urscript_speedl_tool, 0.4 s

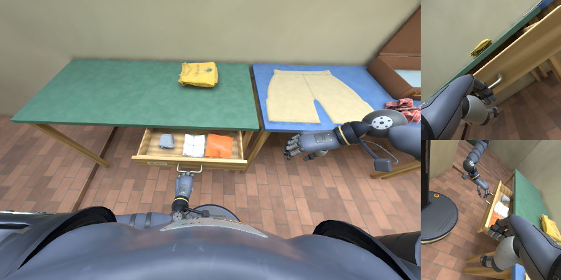R 320 469 216, 1 100 0, -99 0 14, 44, tips 14 18 124, 21 76 125, 4 76 125, -13 77 122, -28 79 109. L -95 699 200, 3 88 47, -5 47 -88, 12, tips 15 -33 125, 21 -60 125, 4 -60 125, -12 -61 122, -28 -63 109. Base. Head 3 58. Camera 1401, 0 85 53, 100 0 0

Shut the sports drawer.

speedl(in_tool([0.000, 0.000, 0.000, 0.00, 0.00, 0.00]), a=5) # right
rq_move(139) # right
set_thumb([0.000, 0.000, 0.000]) # right
set_index([0.000, 0.000, 0.000]) # right
set_middle([0.000, 0.000, 0.000]) # right
set_ring([0.000, 0.000, 0.000]) # right
set_little([0.000, 0.000, 0.000]) # right
speedl(in_tool([-0.001, -0.080, 0.041, 0.00, 0.00, 0.00]), a=5) # left
rq_move(219) # left
set_thumb([0.000, 0.000, 0.000]) # left
set_index([0.000, 0.000, 0.000]) # left
set_middle([0.000, 0.000, 0.000]) # left
set_ring([0.000, 0.000, 0.000]) # left
set_little([0.000, 0.000, 0.000]) # left
set_base([0.000, 0.000, 0.000])
set_head([0.00, 0.00])
